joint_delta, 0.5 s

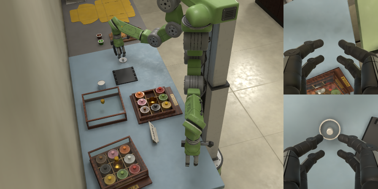R joints 43 -14 51 64 135 127 -10, 370 -466 63, 0 1 -100, -21 98 1, 27, tips 19 -21 146, 18 22 147, -18 21 147, -18 -21 146. L joints 69 -26 81 52 128 138 -52, 220 558 158, 0 0 -100, 35 94 0, 28, tips 19 22 147, 18 -22 147, -18 -21 147, -18 21 147. Torso joints 841. Base. Camera 562 1323 1408, -13 -70 -70, -97 24 -7

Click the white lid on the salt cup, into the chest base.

R501501491504507484509501t500500500i500500500m500500500r500500500 L500499500501500500500499i500500500m500500500r500500500 B500500500
